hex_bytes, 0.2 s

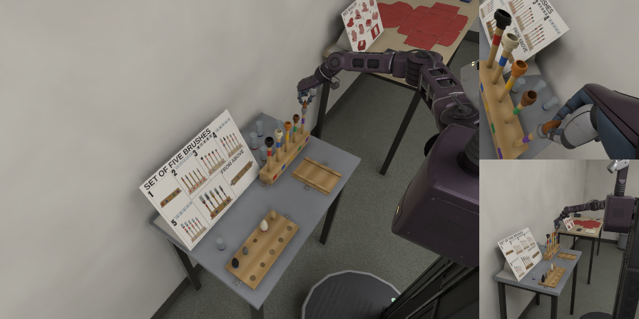R 194 837 950, 0 100 -1, -99 0 14, 3, tips 11 28 105, 13 48 105, 6 38 52, -9 36 46, -19 36 42. Base. Camera 1058, -5 77 63, 100 7 0

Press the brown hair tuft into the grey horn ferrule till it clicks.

800800800800800800FFD800800800800800800800800800800800800800800800800800800
